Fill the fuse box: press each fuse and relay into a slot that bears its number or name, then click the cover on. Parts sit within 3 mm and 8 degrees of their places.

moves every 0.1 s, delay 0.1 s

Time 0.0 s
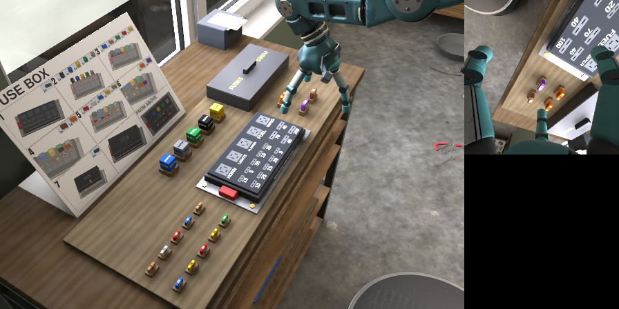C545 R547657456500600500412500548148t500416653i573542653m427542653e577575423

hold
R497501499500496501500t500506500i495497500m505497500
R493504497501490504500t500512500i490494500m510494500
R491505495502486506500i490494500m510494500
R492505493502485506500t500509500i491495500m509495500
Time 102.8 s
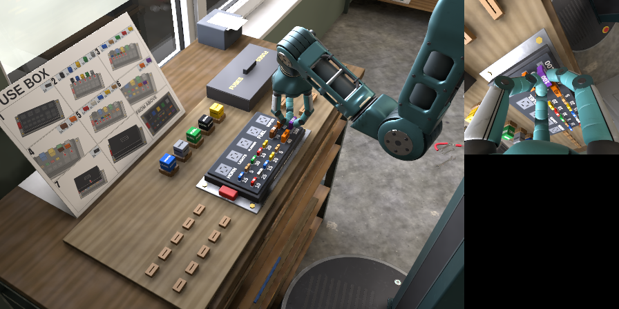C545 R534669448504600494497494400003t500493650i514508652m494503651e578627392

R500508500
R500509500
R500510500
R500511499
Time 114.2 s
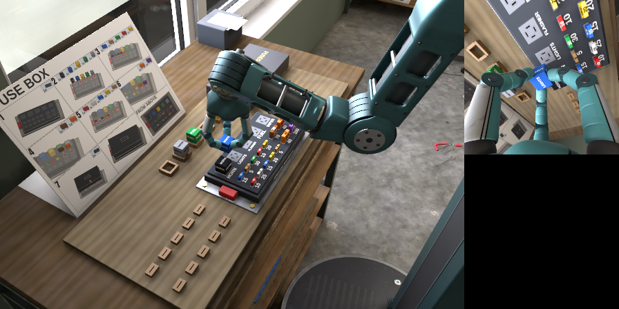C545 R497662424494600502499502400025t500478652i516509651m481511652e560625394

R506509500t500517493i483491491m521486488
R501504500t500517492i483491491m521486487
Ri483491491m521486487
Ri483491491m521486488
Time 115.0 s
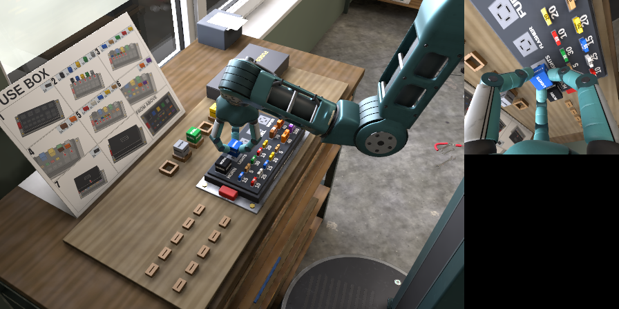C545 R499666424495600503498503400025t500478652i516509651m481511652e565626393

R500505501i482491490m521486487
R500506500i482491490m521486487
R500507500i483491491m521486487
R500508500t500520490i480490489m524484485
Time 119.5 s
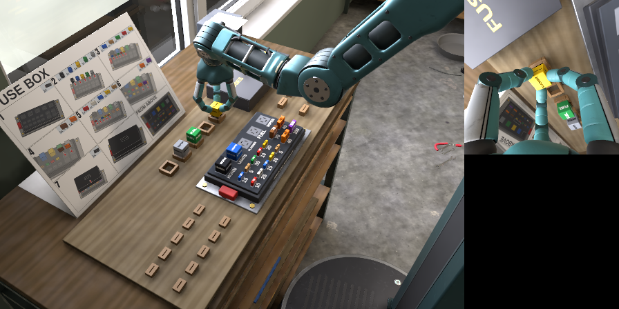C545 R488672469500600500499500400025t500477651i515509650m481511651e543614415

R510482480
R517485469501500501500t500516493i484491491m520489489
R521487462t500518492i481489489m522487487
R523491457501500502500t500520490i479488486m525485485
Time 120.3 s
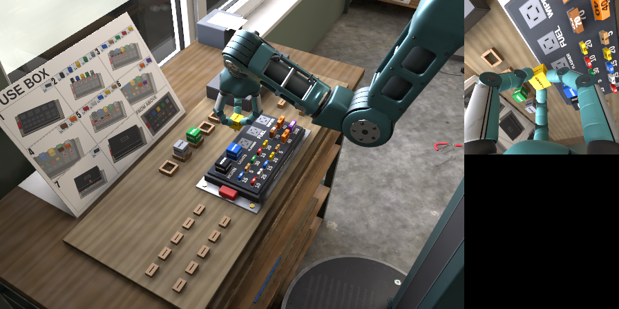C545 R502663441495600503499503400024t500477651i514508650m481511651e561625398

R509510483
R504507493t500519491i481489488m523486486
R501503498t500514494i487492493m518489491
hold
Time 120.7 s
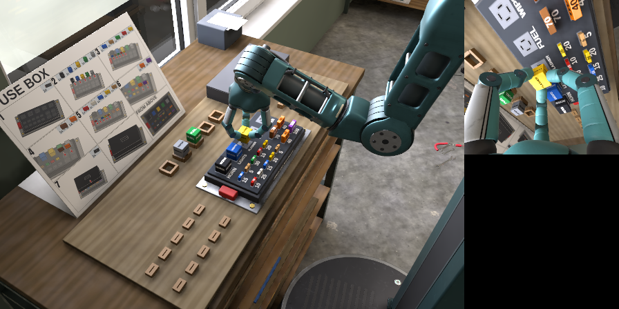C545 R506665435494600503499503400024t500477651i514508650m481511651e569626394

Rm518489490
R500500500
R500503500500500499500
R500506501500500498500
R499507501
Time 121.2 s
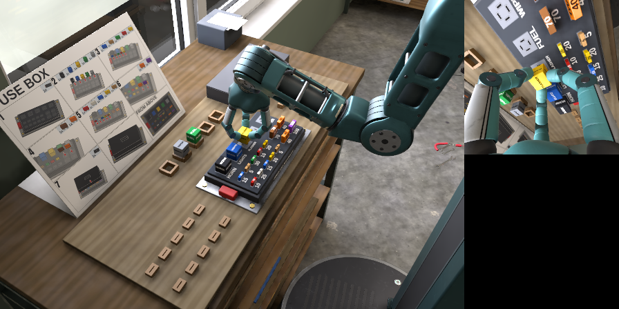C545 R506666435495600503499503400024t500477651i515508650m481511651e568626394

R500507500
R500509500t500517492i484490491m521487488
R500510500t500519490i481489488m524486485
R500511500t500522489i479487487m526484483
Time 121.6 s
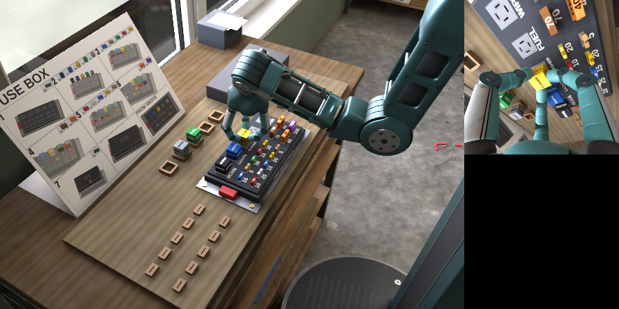C545 R506668435496600503499503400024t500477651i514508650m481511651e568626394

R501513500
Rt500521490i478487486
Rm526485484
R500509500499500499500
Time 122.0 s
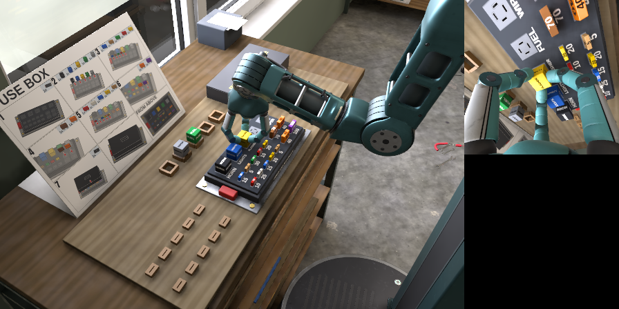C545 R506669435495600504499503400023t500478651i514508649m481511650e569626394

hold
R500508500t500516493i483490490m520488489
R500505500t500505498i494496497m507496497
R500501500t500499500i500500501m500500501
R500500500t500499500i501501500m499500500
R500499500
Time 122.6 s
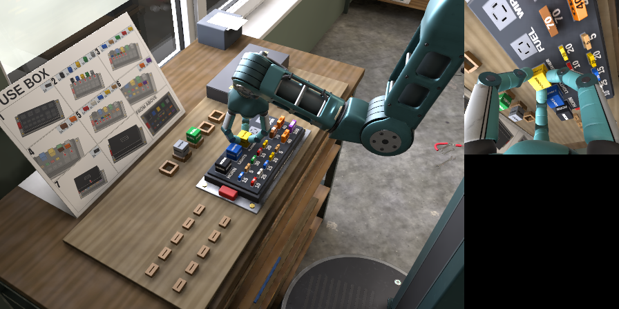C545 R506669435496600503499503400026t500476651i515509650m480512651e568626394

R498493500
R494485502t500499500i501501500m499501500
R480481506t500498499
R466484511499500499500t500498500i503501500
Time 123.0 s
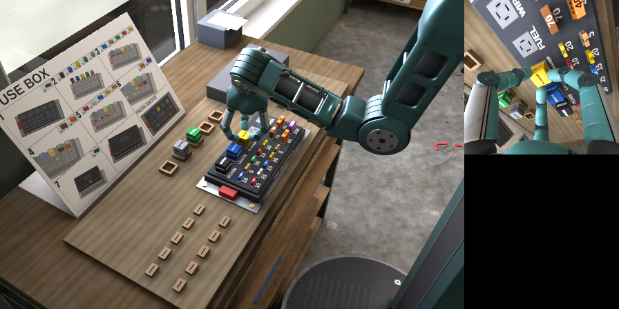C545 R504665436496600503499503400029t500475651i516509650m479512651e564626396

R457492514499500498500t500498501i506503502m497501501
R453500515499500498500t500498501i507504502m497502501
R453507514499499499500t500498501
R457513513499499499500i504502502m498501501
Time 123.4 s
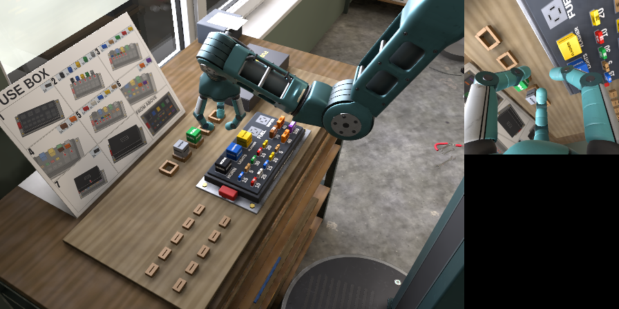C545 R488662441498600502499502400035t500472652i521512651m477513652e550621401

R470520509
R482523506500500500500
R492521502
R498515500
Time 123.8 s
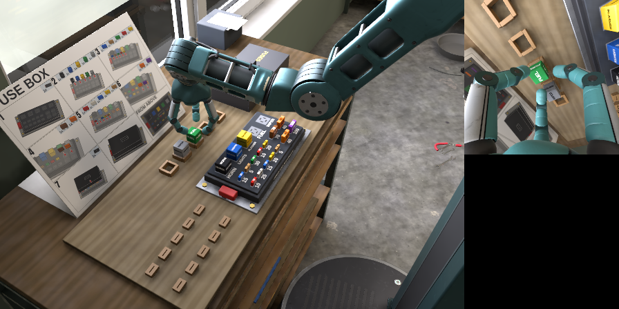C545 R475670445500600500500500400041t500471652i525514653m475514652e537614405

R501508499
hold
hold
hold
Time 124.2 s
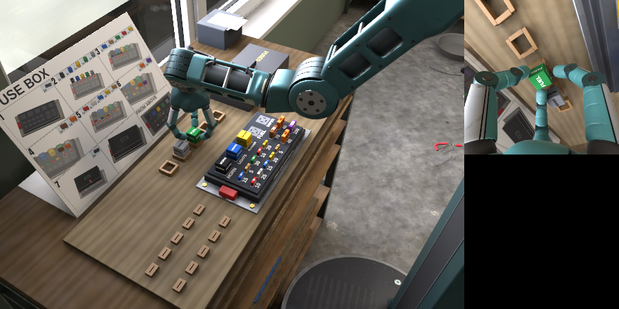C545 R474674445500600500500500400041t500471652i525514653m475514653e536613405

Rt500505501i495497500m505497500
Rt500510501m509495500
R500500500t500507500i495497500m505497500
Rt500501500i495497500m501500500
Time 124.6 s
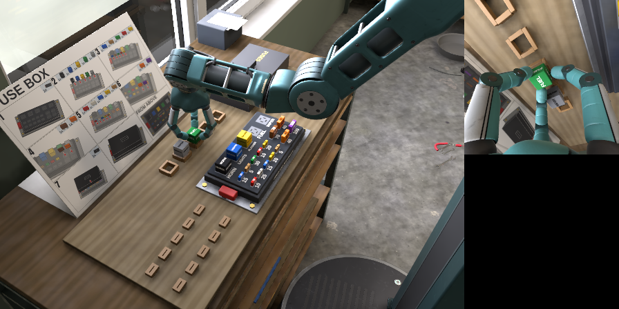C545 R474674445500600501500500400031t500476654i521512653m479512653e536613405

Rt500507497i494497497m507496496
Rt500516493i484491491m519489490
Rt500524488i477486484m528484483
Ri479488487
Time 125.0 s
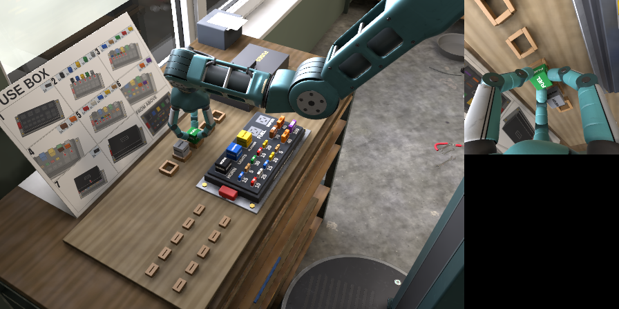C545 R474674445500600500500500400026t500478653i516509651m480512652e536613405

R500496500t500519491i484491491m523487487
R500489500
R506483500
R516481501
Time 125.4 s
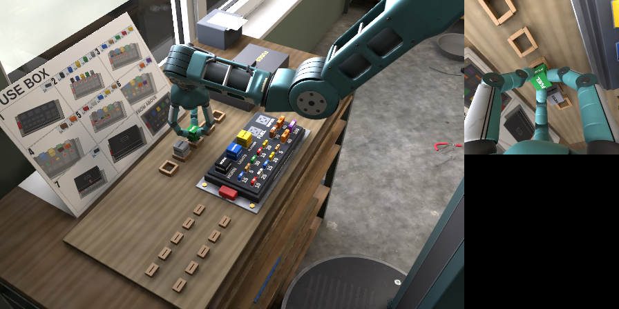C545 R474671445500600501500501400025t500478652i515509650m480511652e536613405

R529483501
R539486501500500501500t500521489i481490489m526485484
R546489501501500502500t500524488i479488487m529483482
R549492501501500502500t500526486i476487485m531482479
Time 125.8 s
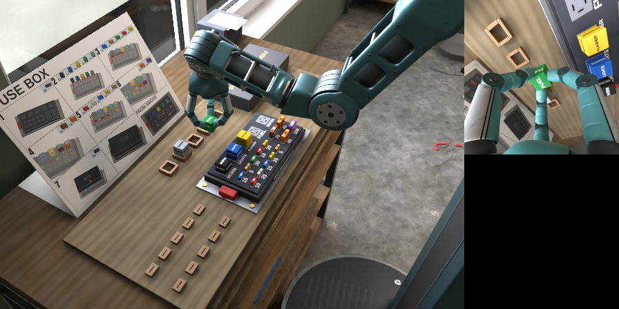C545 R490664445498600501500501400024t500479652i515509650m480511652e551621402

R549497501501500501500
R547501501501501501500i477487485
R538505501501501501500m531481479
R525508501501500501500t500523488i480489488m528483482
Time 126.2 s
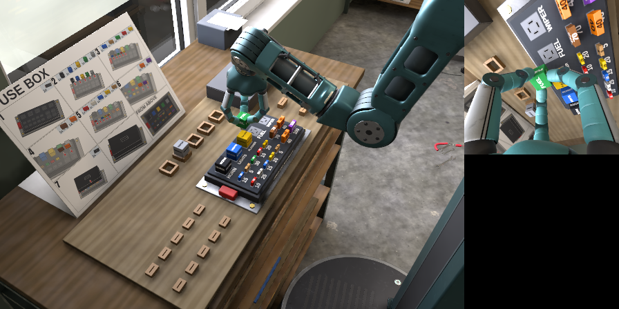C545 R507663446495600503499502400024t500479652i515509650m480511652e564625398

R512508500t500519491i485492492m523486487
R504505500m523486487
Ri485492492m523486487
Ri485492492m523485486
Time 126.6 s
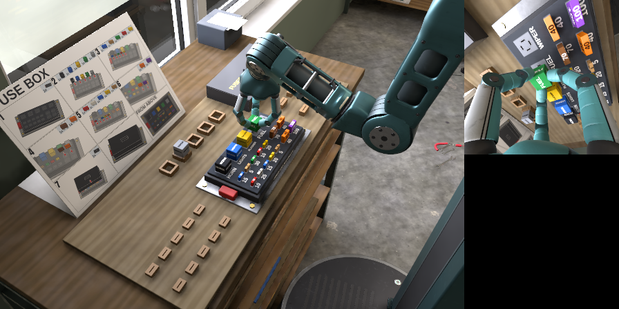C545 R512666446495600503499503400024t500478652i515509650m480511652e571627395

hold
R500500500
R500501501
R500502501501499500500i485492492m523485486
R500504500i485492492m523485486
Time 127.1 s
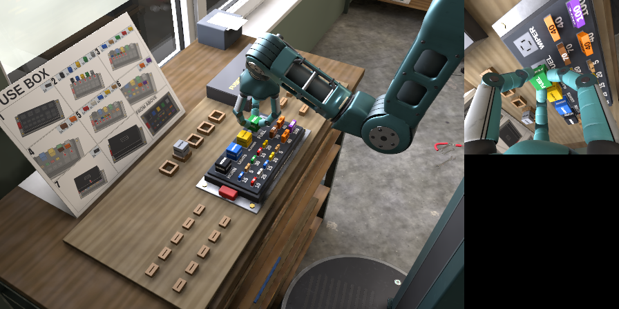C545 R512666446495600503499503400024t500478652i515509650m480511652e571627395

R500506500i485492492m523485486
R500507500i485492492m523485486
R500507500t500521490i484492491m524484485
R500509500t500523488i481490489m527483482
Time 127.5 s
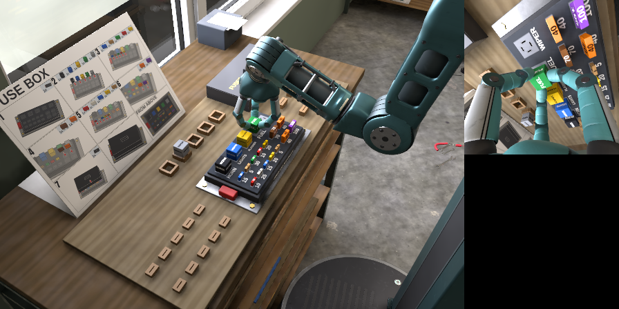C545 R512668446494600504500504400024t500478652i515509650m480511652e571627395

R500511500t500525487i478489487m530481480
R501512500t500526486i478488487m531480479
R501512499i478488487m531481479
Ri478489487m530481479
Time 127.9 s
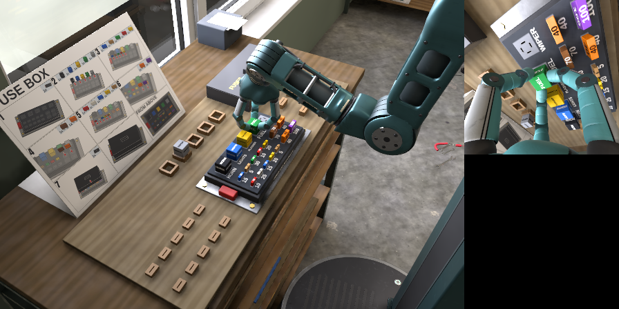C545 R512669446494600505500505400024t500479652i515508650m481511652e571627395

Ri476486484m531482480
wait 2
R500504500t500513494i487493493m517490492
R500501500t500501500i500500501m501500500
R500500500t500499500i501500500m499500500
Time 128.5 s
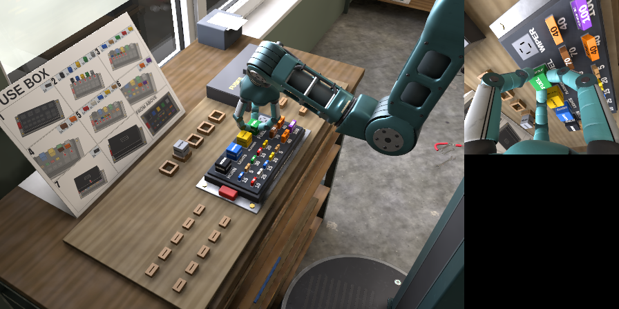C545 R512669446494600504500504400024t500478652i515509650m480511652e572627395

R499499500t500499500i501501500m499501500
R497493499t500499499i501501499m499501499
R492486498t500501499i499499499m501499499
R478483494t500496499i504502500m496502500
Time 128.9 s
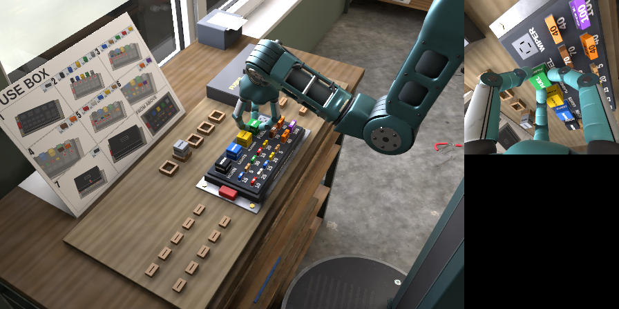C545 R511667446495600504500504400030t500475653i517510650m478512652e570627396

R463487490499500499500t500495500i507504502
R454493487t500495500
R451499486498500498500i505503502
R451503486
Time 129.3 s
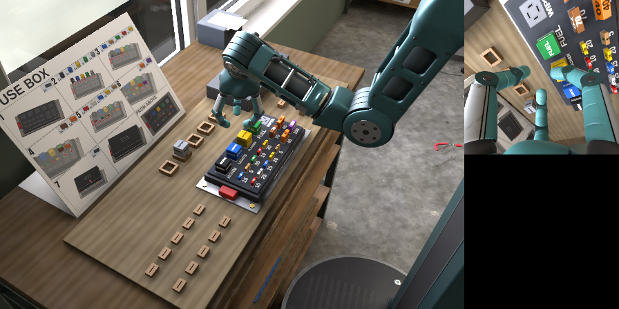C545 R496663442496600503500503400040t500471652i523513652m475514652e555623399

R451505486499500498500
R452509486499500498500i501501500
R454512487499500499500
R465515490499500499500
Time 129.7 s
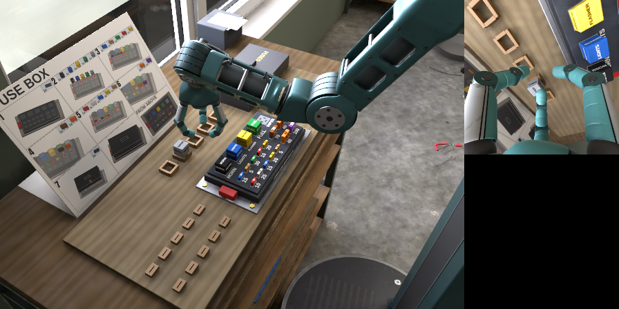C545 R478665436499600502500502400041t500471652i524514652m475515652e541617401

R478517493
R490516497499500500500
R498513499
R501508500
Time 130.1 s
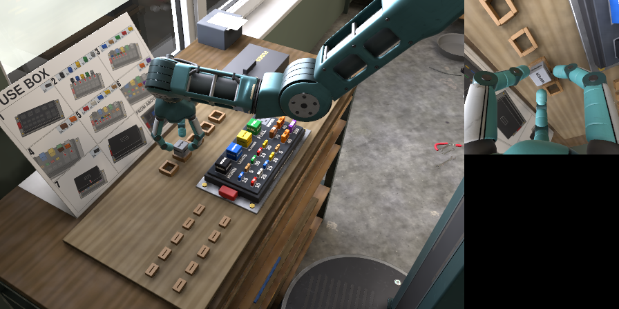C545 R467672433501600500500500400041t500471652i525514652m475515652e531611401

hold
hold
hold
Rt500504500i496498500m504497500
Rt500510500i491495500m509495500
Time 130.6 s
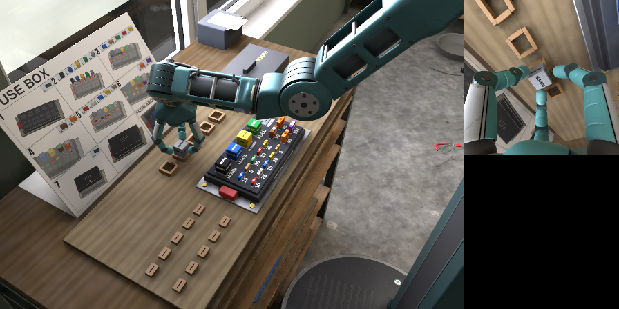C545 R467674433500600500500500400042t500471652i525514652m475515652e531611401

Rt500502500i496498499m504498499
Rt500510496i486492494m514492494
Rt500517491i479488487m523487486
Rt500524488i474485483m528484482
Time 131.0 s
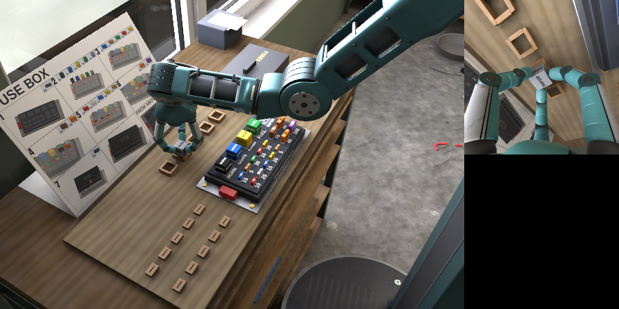C545 R467674433500600500500500400029t500475652i518510651m480512652e531611401

R500496500t500520490i480488487m524486485
R500488500t500515493i486492492m518489490
R505482503i487492493
R515480508m518489490
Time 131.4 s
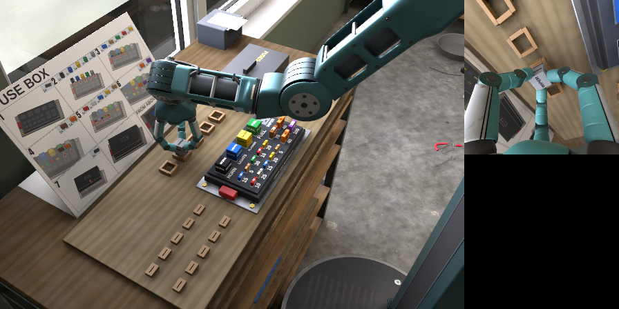C545 R467672433500600500500500400025t500477651i515509649m481511651e531611401

R527480513m518489490
R537481517t500516493i485491491m519488489
R543484519500500501500t500519491i482489489m522486487
R546486520501501501500t500521490i480488487m525485485
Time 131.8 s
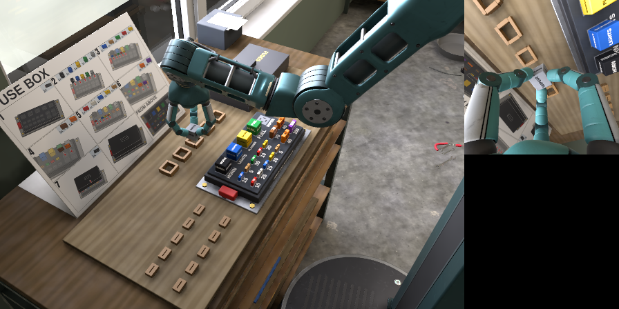C545 R479662439500600500500500400025t500477651i515509650m481511651e544618402

R546488521501501501500t500522489i479487486m526484483
R546491521501500501500i479487486m526484483
R546494521501500501500i479487486m525484483
R547497521501500501500i479487486m525484483
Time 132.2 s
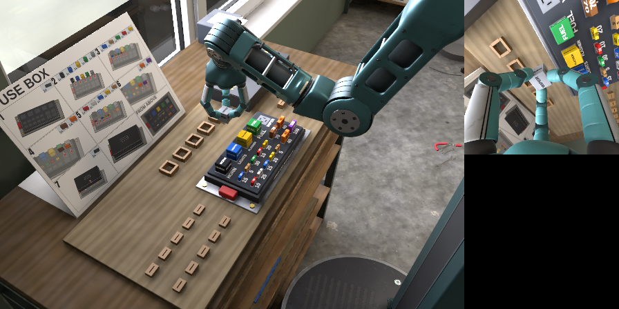C545 R497658447497600501499501400024t500477651i515509649m481511651e555622402

R544504520501500501500t500516493i485490492m519487489
R538513518501500501500t500515493i487491493m517488490
R527518513501501501500i487491493m517488490
R514519506i487491492m517488490
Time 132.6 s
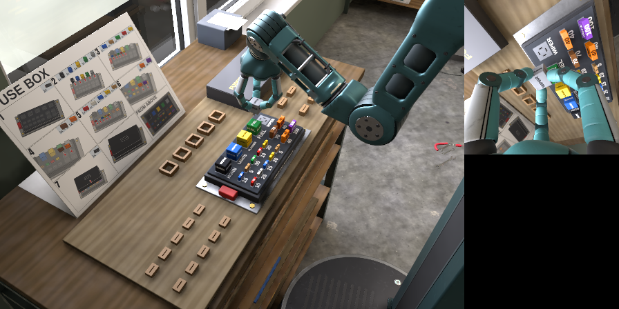C545 R516661456495600502499502400025t500477651i515509650m481511651e569626399

R504514501501500500500i487491492m517487490
R500507500i487491492m517487490
Ri487491492m517487490
Ri487491492m517487490
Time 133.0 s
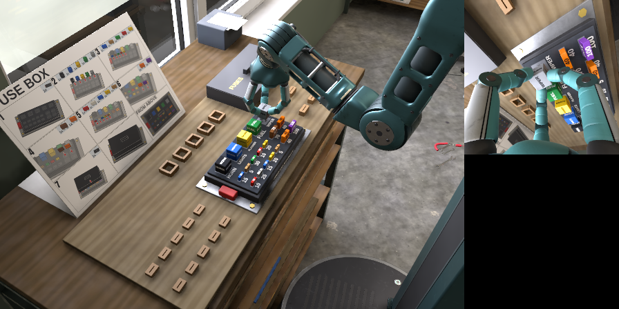C545 R518666457495600503499503400025t500477651i515509650m481511651e571626398

Ri487491492m517487490
R499500500500500499500i487491492m516487490
R499500499499501497500i487490492m516487490
R499501499499501497500i487490492m516487490
R499503500i488490492m516486490
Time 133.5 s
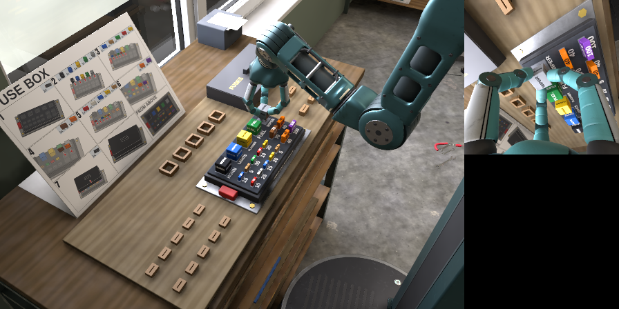C545 R518666457497600503498503400025t500477651i515509650m481511651e570626398

R500506500i488490492m516486490
R500507500i488490492m516486490
R500507500i488490493m516486490
R500508500t500518492i485489491m519484488
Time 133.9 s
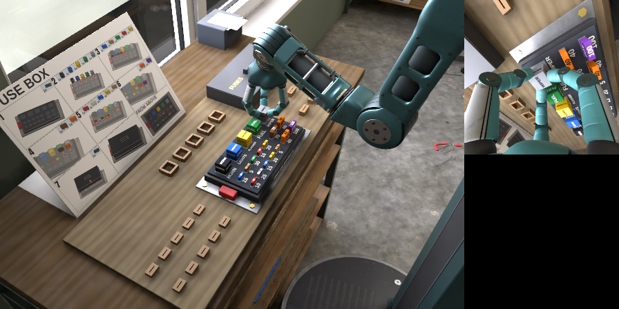C545 R518667457498600503498503400025t500477651i515509649m481511651e570626398

R501510500t500520490i483487489m522483486
R501512499t500522488i480486487m524481483
R501512499i481486488m524481484
Rt500522489i481486489m524481484
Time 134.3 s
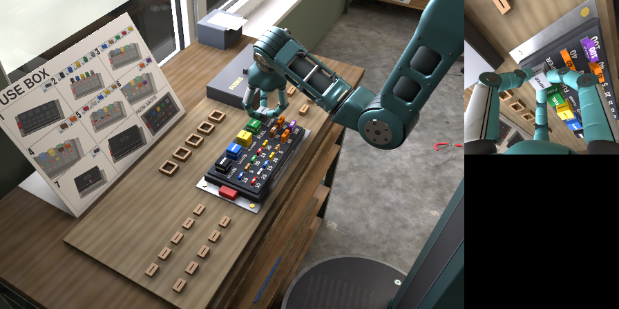C545 R518669457497600503498503400024t500478651i515508649m481511651e570626398

Ri481486488m524481483
Ri481486488m524481483
Ri481486488m524481483
R501506499t500511495i490493495m513490493
R501502499t500501500i499500500m500500501
R500500500t500499500i501500500m499500500
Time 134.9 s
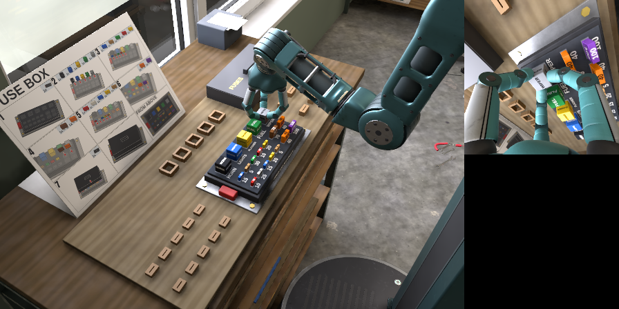C545 R518669457497600503498503400025t500477651i515509649m481511651e570626398

R500500500
R500496500
R500488501
R498482512t500501500i502501502m502499500
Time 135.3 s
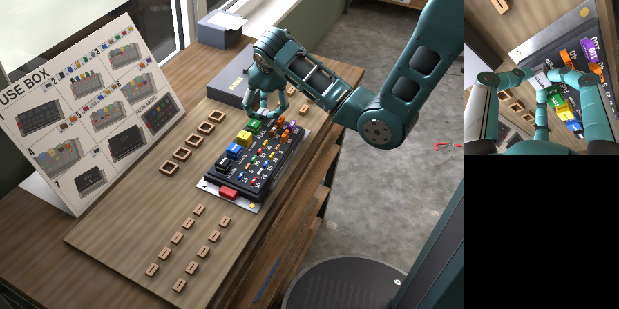C545 R518668457498600502498502400028t500475651i516509649m479512651e569626399

R496480527499500500500t500503499i498499500m506497498
R494484540t500506498i494497498m509495496
R493489548499499499500t500498501i505503502m497502501
R492494551
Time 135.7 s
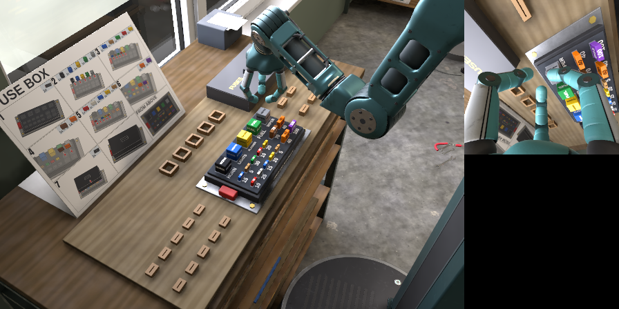C545 R516661469498600501498501400019t500479650i514508649m486508649e561623409

R492496552t500495503
R492498552500500499500
R492501552m499501501
R492504551500499500500
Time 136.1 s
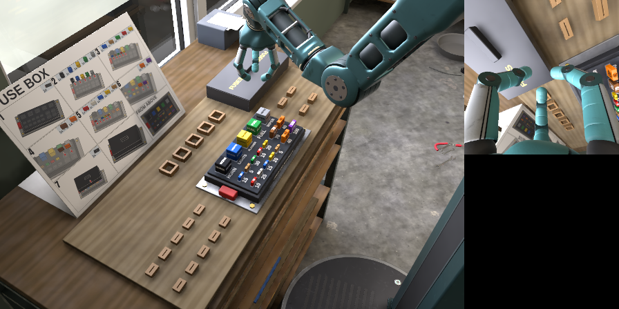C545 R513659491500600500499500400033t500474653i522513652m479512652e553614426

R492507549
R494508541
R496510527
R497509513
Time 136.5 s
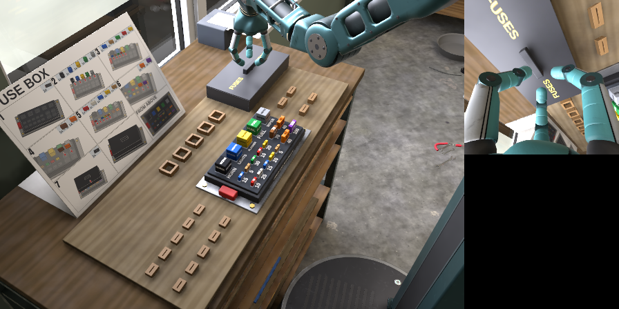C545 R510662509500600499499499400034t500474653i522513652m478513652e548605437

R499505504
R499501501501500500500
hold
hold
